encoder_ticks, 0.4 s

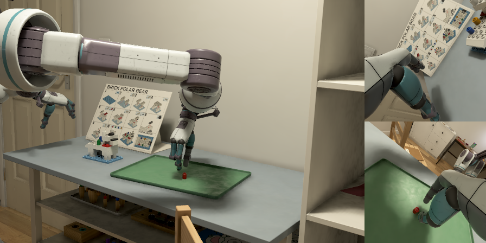R joints 105 69 -98 94 105 -101 -145, 539 -496 60, 0 0 -100, -98 17 0, 14, tips 22 34 153, 23 83 155, 9 54 93. L joints 76 52 -67 129 12 -73 40, 680 148 142, 40 26 -88, -84 48 -24, 119, tips 22 14 152, 30 -130 154, 6 -130 154. Torso joints 434. Camera -1048 -1081 567, 92 34 -20, 35 -94 3
3241,2838,930,3121,3241,903,394,14,22,34,153,23,83,155,9,54,93,2916,2638,1286,3516,2189,1213,2502,119,22,14,152,30,-130,154,6,-130,154,434

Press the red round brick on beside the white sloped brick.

3221,2834,929,3103,3230,918,375,13,22,34,153,23,83,155,9,54,92,2916,2639,1286,3516,2189,1213,2502,119,22,14,152,30,-130,154,6,-130,154,433
